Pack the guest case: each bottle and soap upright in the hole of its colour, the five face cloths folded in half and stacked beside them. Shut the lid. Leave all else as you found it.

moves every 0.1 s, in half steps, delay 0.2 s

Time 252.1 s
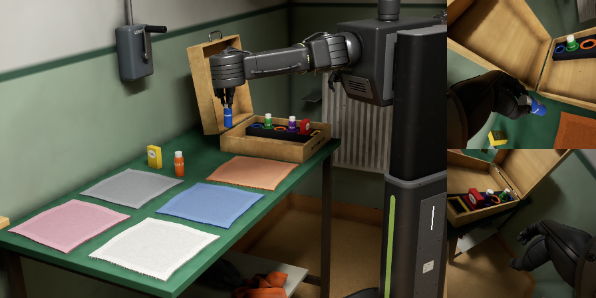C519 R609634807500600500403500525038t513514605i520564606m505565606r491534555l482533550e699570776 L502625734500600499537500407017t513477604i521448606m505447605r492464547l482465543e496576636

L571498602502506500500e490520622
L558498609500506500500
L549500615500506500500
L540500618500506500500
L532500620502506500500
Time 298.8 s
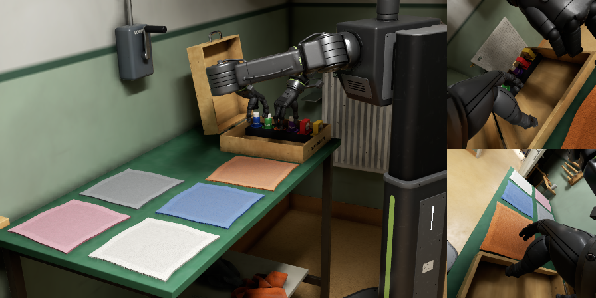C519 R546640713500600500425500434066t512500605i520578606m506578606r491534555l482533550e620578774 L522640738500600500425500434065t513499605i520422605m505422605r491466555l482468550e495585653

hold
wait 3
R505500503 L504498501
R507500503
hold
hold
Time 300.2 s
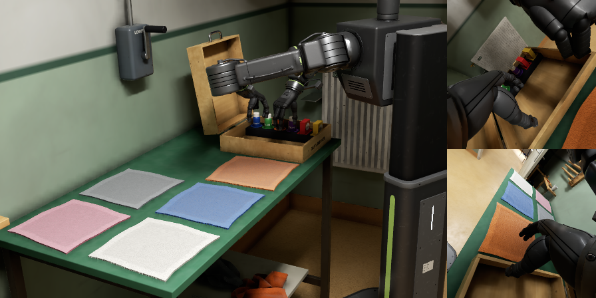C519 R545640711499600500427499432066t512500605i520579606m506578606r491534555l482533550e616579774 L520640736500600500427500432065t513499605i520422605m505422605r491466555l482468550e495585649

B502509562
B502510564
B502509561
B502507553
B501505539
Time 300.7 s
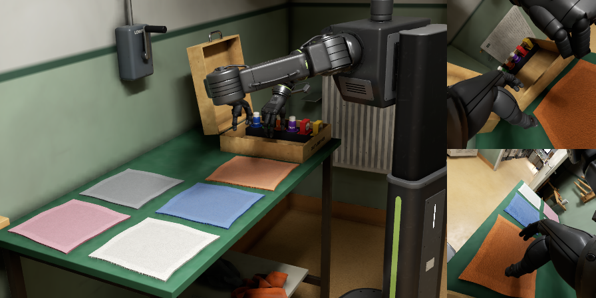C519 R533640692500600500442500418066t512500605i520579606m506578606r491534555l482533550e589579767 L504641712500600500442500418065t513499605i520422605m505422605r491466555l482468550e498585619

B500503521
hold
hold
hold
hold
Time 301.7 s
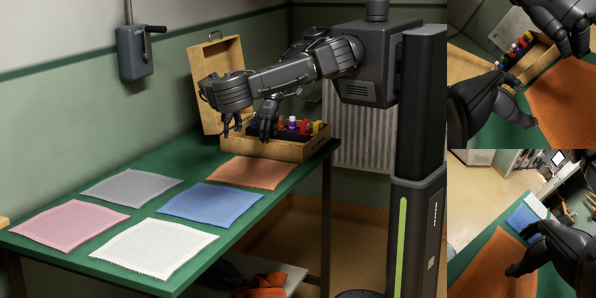C519 R529641683500600500451500413066t512500605i520579606m506578606r491534555l482533550e580579764 L499641699500600500450500413065t513499605i520422605m505422605r491466555l482468550e501585609

R502552500502500500500 L504552499
R502564500 L502564500
R502572500 L502572500498500502500
R504576499 L502576500
R504578501502500500500 L504576499
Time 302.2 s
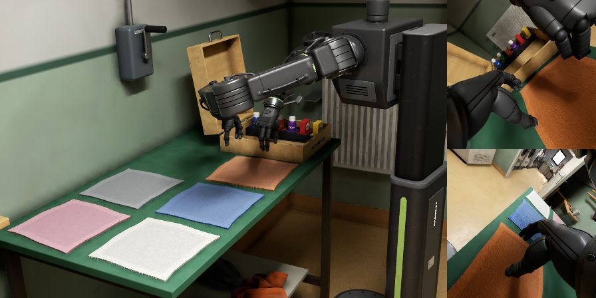C519 R529652683500600500451501413066t512500605i520579606m506578606r491534555l482533550e580586762 L499652699500600500450500413065t513499605i520422605m505422605r491466555l482468550e501589611

R504576501e498540480 L504574499
R504566499 L504566499
R504556499 L502556500498498502500
R502540500 L504540499
R502526502 L504524501
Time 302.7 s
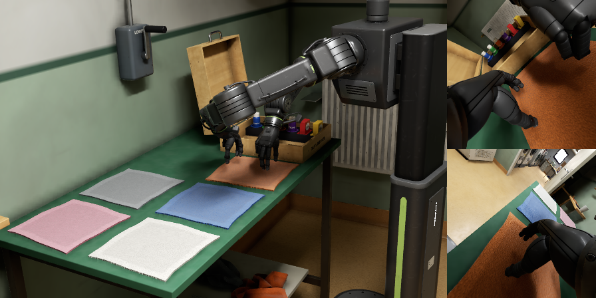C519 R529666683501600501451501413066t512500605i520579606m506578606r491534555l482533550e580594759 L499666699500600499450499413065t513499605i520422605m505422605r491466555l482468550e502596614

R502512500 L504512501
hold
hold
hold
hold
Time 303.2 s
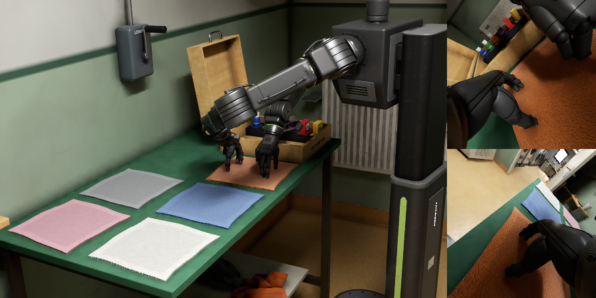C519 R529670683501600501451501413066t512500605i520579606m506578606r491534555l482533550e580596758 L499670699499600498451498413065t513499605i520422605m505422605r491466555l482468550e502597615

R504500501 L502500500
R504502501 L502502500
R504504501 L502504500
R504506499 L502504500
R504506499 L502504500
R502506500i500501500
Rt500505501i500499500m500497500l500500499 L502502500500500500500
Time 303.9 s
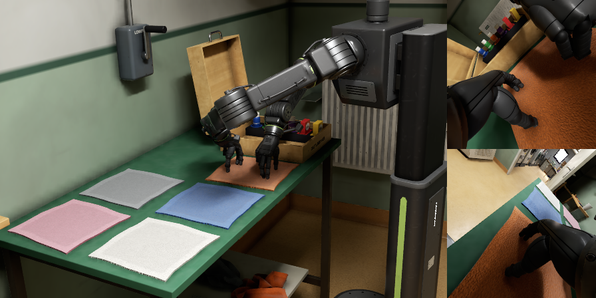C519 R529671683500600501451501413066t512500605i520579606m505578606r491534555l482533550e581597758 L499671699499600498451498413065t513499605i520422605m505422605r491466555l482468550e502598615

Rt501510500i500497500m500495499r500500497l500500498
Rt501512500i500496500m500494499l501500498 L502502500
Ri500496500l501501498
Ri500495500m500495500r500500498l501501498
R504502501502498500500t500503500m500496500r500500498
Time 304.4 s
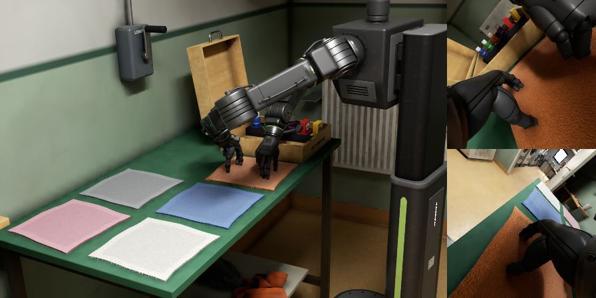C519 R529671683500600501451501413057t513507605i520578606m505575605r492534553l482533548e581597757 L499671699499600499451499413065t513499605i520422605m505421605r491466555l482468550e503598615

Rt500501500r500500498l500500498
Rr500501498
Rt500500499r500501500
Rm500499501l500500501 L502502500500500500500
R505504503500500500500t500498500i500497500m500500501r500500502 L502502500502500500500
Rt500497500m500501500l500500503 L502504500504500497500
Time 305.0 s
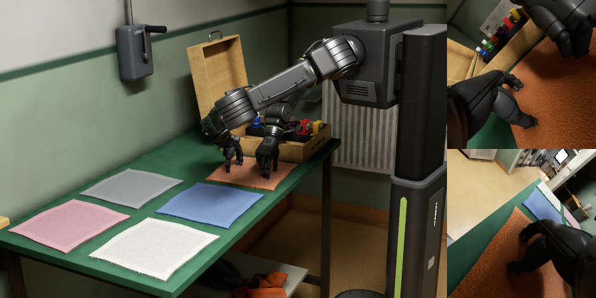C519 R529671683500600501451501413054t513508604i520576605m505573605r492535551l482534546e580597757 L499671699499600499451499413065t513500605i520422605m505422605r491466555l482468550e503598615

R505504503498500500500i500498500r500500502 L502504500504500497500
Rt500497500i500497500m500501500
Rm500501501r500500502l500500501 L502502500502500500500
Rt500496500i500496500l500500501 Lt500497500i500501500m500501500
R502504502t500495500m500502501r500500502 L502504500t500489501i500505501m500505500r500500499l500499499
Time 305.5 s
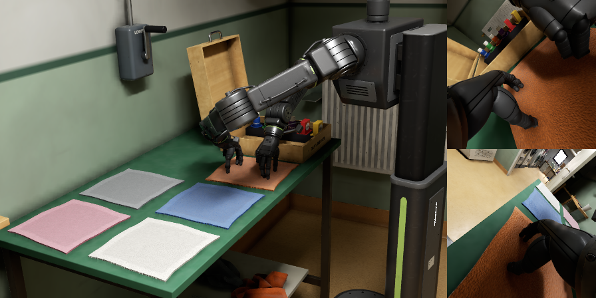C519 R529671683500600500451500413055t513507604i520576605m505573605r492534554l482534549e581597758 L499671699501600502451502413065t513500604i520422605m505422605r491466555l482468550e503598614

Ri500496500 Lt501482500i500508500m500509499r500500497l501500498
Rt500495500r500499501 Lt501480499i499509500m500510499
Rt500495500 Lt501471497i499513500m500512499l501500498
Rt500495500i500497501 Lt502471495i499513499m500511498r500500498l501500498
Rt500501500m500499500l501499501 Lt501478496i500512499m500510499r500500498
Rt500507500i500495500m500497500r500500499l501499500 Lt501489497i500510498m500508499r500500498l500500498
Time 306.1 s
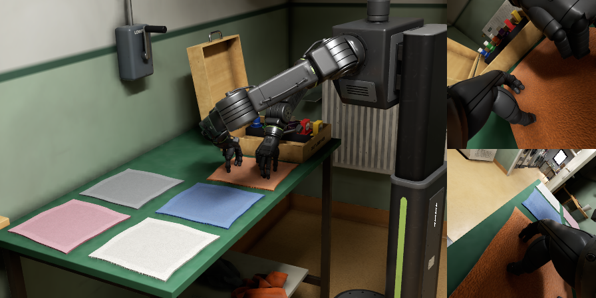C519 R529671683500600500451500413055t513506605i520574605m505572605r492534555l482534549e581597758 L499671699500600501451501413042t513486605i519431606m505433604r492466553l482467548e503598614

Rt501513499i499492500m500493499r500500497l500500498 L502502500t499500501i500508499m500505501r500500498l500500498
Rt501518498i499490499m500491498l500500498 Lt499504502r500500498
Rt501515499m500491499l501500498 Lt499505502m500501501r500499498l500499498
Rt501509499i500492500m500494500r500500498l501501498 L502504498t499505501i500504500m500502500l500499499
Rt500504500i500493500m500496501r500500498 Lr500499500l500499500
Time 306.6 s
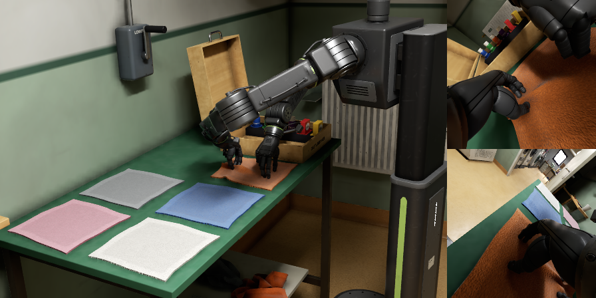C519 R529671683500600500451500413041t513515604i520570605m505567604r492534553l482533548e581597758 L499671700501600502451502413020t513472603i520439605m506441604r492466550l482467545e503599614

Rt500502500r500500498l500500498 Lt500505501m500501500r500500502l500500502
Rt500501500i500495500r500501498l500500498 Li500502500r500500503
Rt500501500r500501499l500500499 Ll500500503
Rt500501500i500497500m500499500r500501500 Lt500505501i500501500m500500501l500500501
R504504501t500497500i500499500m500501500r500500502l500500501 Lt499509502i500497500m500496501r500500502l500500501
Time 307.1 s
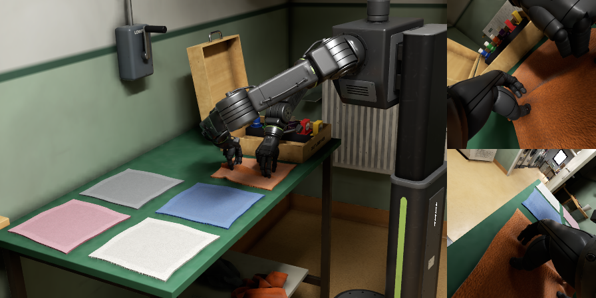C519 R529671683500600500451500413036t513516604i520566606m505564605r492534550l482534545e581597757 L499671700501600502451502413022t513475603i520439605m506441605r492465552l482466547e503599614

Rt500494500i500502500m500504500r500498503l501498503 Lt499514501i500493500m500491500r500501503l500500501
Rt500493500i500503500m500505500r500499505l500499504 Lt499515501i500492500m500490500
Rt500492501m500505501 L502506498t500516501i500491501m500489501r500500502l500500501
Rt500492500i500504500m500505501l500500502 Lt500516501i501492500m500492501r500500501l500500501
Rt500492500m500505501 L502504498t500516501i501492500m500493501
Rt500492500l500500501 Lt500516500l501501502
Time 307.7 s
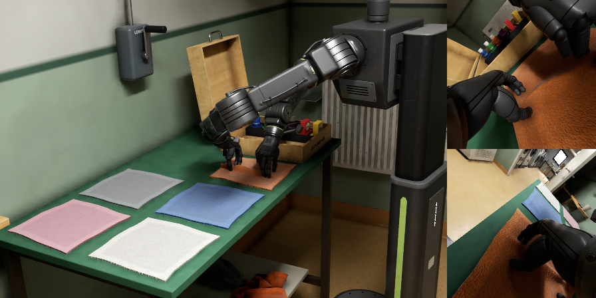C519 R529671683500600500451500413041t512513604i520567605m505567605r492533555l482533549e581597758 L499671699501600502451502413036t513482604i519434605m505433605r492466555l482466548e503599614

Ri501504500m500505501 Lt500516500
Rt501494500 Lt500515499m499497500
Rt501503500i500499500m500500501 Lt500503500i500499500m500499500
Rt501509500i500496500m500497500r500501499l500500499 L500504498t501491499i499505500m500504499r500500499l500500499
R502504500t501514498i500494499m500494499r500500497l501500498 Lt501479497i499511499m500510498r500500498l500500498
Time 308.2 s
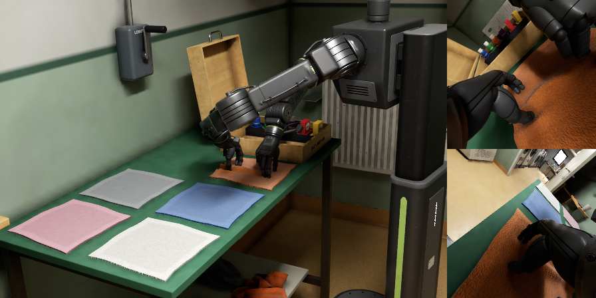C519 R530671683500600500451500413046t512510604i520568605m505568605r492533555l482533550e581597758 L499671699500600502451502413049t512490604i520428605m505429605r492466555l482467550e503599614

Rt501515498i500493499m500494499 Lt503468492i499517498m500516497
Rt502520496i499489499m500490498l501500498 Lt503467491i499516498m499515497r500500497l501500498
Rt501515497m500491498r500500498l500500498 L504504501t502479493i499513498m500511498l501500498
Rt501514497i499489499m500490498r500500498l500500498 Lt500496500m500506500r500500498
Rt500505499m500494500r500500498l500500498 Lt499504503i500506500m500504501r500500498l500500498
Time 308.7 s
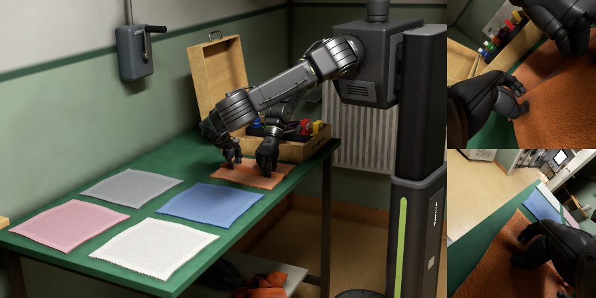C519 R529671683500600500451500413020t514528602i519562605m505560604r492533552l483533547e581598758 L499672699501600502451502413007t515461598i519441604m505443603r492466552l483467547e503599614

Rt500499501i500493499m500497501r500500498l500500498 Lt498506503i500504500m500503501r500500498l500500498
R502504502t500495502i500495500m500500501r500500498 L502504498t498505502r500500498
Rt500494502l500501499 Lt499505502i500503500m500501500r500499498l500499499
R503506504r499501499 Lt499505502i501502500
Rt499496502i500497500m500501501r499501500l500501500 Lm500500501r500499500
